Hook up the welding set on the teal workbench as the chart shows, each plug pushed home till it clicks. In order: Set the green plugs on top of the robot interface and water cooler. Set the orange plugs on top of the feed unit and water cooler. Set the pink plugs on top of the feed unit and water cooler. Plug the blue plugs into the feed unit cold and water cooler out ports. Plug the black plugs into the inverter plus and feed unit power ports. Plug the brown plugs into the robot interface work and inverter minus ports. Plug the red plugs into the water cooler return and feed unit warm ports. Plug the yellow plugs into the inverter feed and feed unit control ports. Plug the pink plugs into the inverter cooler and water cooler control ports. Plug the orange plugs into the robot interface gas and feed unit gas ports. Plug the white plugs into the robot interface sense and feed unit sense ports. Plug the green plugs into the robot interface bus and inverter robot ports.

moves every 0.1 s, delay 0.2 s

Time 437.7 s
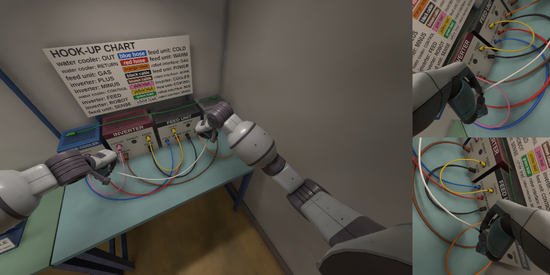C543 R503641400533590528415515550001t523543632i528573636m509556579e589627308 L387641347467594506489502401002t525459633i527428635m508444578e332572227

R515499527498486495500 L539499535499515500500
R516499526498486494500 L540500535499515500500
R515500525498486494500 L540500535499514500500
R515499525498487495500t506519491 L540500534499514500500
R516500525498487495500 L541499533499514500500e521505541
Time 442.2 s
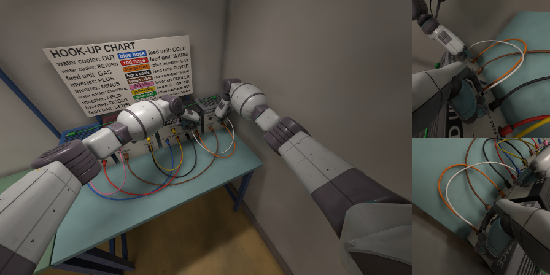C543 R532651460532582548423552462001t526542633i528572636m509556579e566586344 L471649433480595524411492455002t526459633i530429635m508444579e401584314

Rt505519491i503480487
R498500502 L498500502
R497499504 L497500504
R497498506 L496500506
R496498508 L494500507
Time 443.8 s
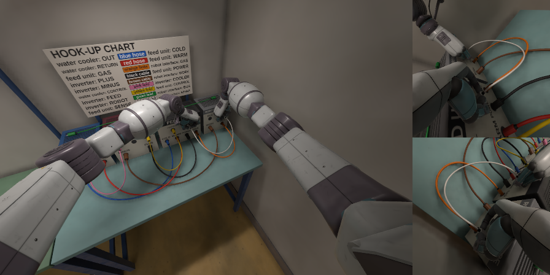C543 R530651463532582548423552462001t529543633i528573636m509556579e561583347 L470649435480595524411492456002t529459633i527428635m508444579e403584316

R498501503i500501500 L496502502i500499500
R499501502 L497502501
R499501501t500499500i500501500 L499502500t500501500i500499500
R499500501i500501500 L499501500t500502500i500498500
R499499501t499495501i499506500m500500502 L499500500t500506501i499494500m500500501
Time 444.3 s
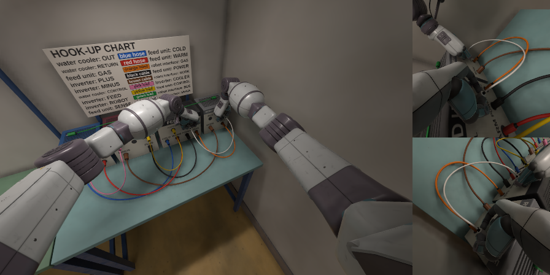C543 R530651463532582548424552462004t529541633i528575636m509556579e562584346 L470649435480595524411492455004t529460633i527427635m508444579e403584315

R499497501t497493500i498508499m500499507 L500498500t498506500i499492500m500503505
R500493499t496493500i499505499 L501492499t497503500m500503508
R502486496t496498500i499501500m500499511 L502486495500499500500t497499500i500498500m500501511
R504479492500503501500t498501500m500501510 L501480489500497500500t498499500m500499508
R506475488501506503500t499502500m500500508 L498476483500493500500t498499500i500501500m500498505
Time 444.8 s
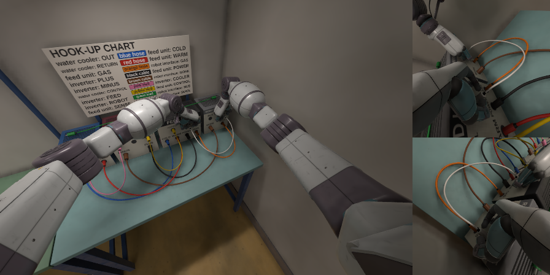C543 R531649462532582548423552462014t526533633i526582635m509555585e563584345 L471647434480595524411492455013t526466633i526418635m508447586e402583314

R506476487501510505500m500500502 L488476478501489499500m500499502
R506479489502514506500m500499499 L473480472502485499500
R503482490502516507500 L463485469502483499500e454496473
R501485491502517507500 L459488469501483499500
R502486493502517507500 L458488470501483499500
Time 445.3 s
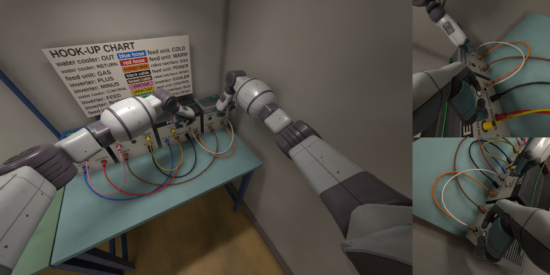C543 R533638456534583544414547478012t524535633i526581636m509554593e575588341 L463636422476595522421494438012t524465633i526419635m508446592e387581308

R502488494503516507500 L458489470501483500500
R502489494503515507500 L458490471501483500500
R501489494502515507500 L457490472501484500500
R501489495502514507500 L456490472501485500500e470495469
R500489496503514506500e512505493 L455490473501485500500e471493469
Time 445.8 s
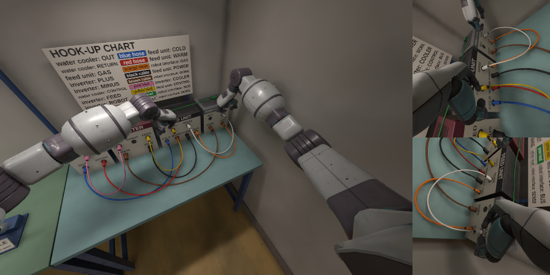C543 R534631452535586538407535507011t524535633i526581636m509554593e584594336 L440630405472595516445498417012t524465633i526419635m508446592e366581291

R500490496502514506500 L455490474501485500500e474493469
R500489496502513506500 L455491474501485500500e476493468
R499488498502513506500 L454490476501485500500e478492469
R498489500502514506500 L453489478501484500500e480491471
R495490504503515506500 L452489482501484500500e482491474
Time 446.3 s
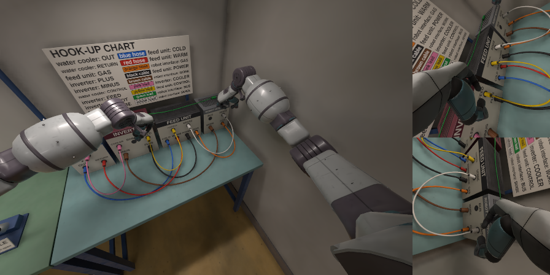C543 R534625449534588532409523533011t524535633i526581636m509554593e589597332 L415624391469594511470501405012t524465633i526419635m508446592e351578274

R493488510503515506500 L450489488501484500500e485491477
R490488514502514506500 L448489493501485500500e487490480
R489487517502513506500 L448489496501486500500e489489482
R488491518502513506500 L448491498501486500500
R487490520503513505500 L448489501501486500500
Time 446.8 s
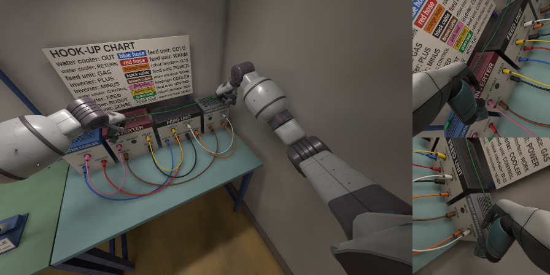C543 R530618454531591526419511558011t524535633i526581636m509554593e586598333 L388618383468595505499505400012t524465633i526419635m508446592e341573259

R486490521503513505500 L447490502501486500500
R485491523503512505500 L448490504502486500500
R486492524503512505500 L447491505502486501500e496492496
R485492525503513505500 L447492507502486501500e498492500
R484494527503513505500 L448494510502486500500e500496504
